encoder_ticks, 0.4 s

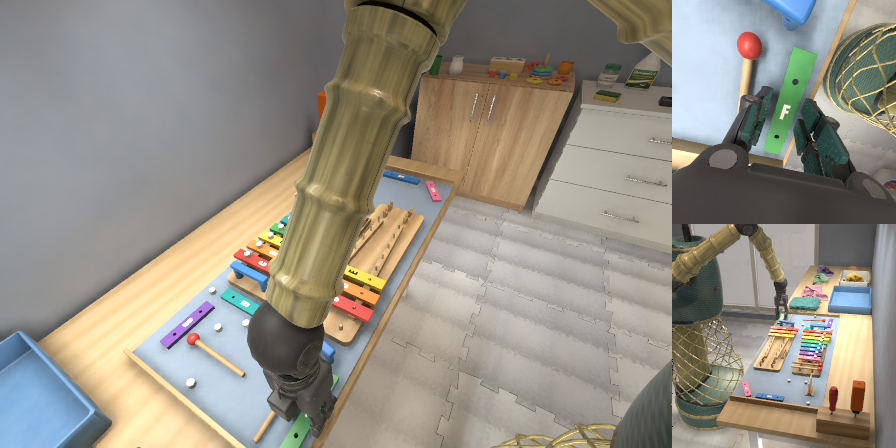R joints 126 -12 42 110 -54 -33 -12, 543 188 32, 0 -1 -100, -99 -12 0, 40. Torso joints 591. Base. Camera 371 293 581, 50 -58 -64, -78 -62 -5
3486,1907,2523,3295,1434,1669,1909,40,591,0,0,2048

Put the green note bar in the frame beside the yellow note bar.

3485,1905,2521,3294,1433,1673,1910,20,591,0,0,2048
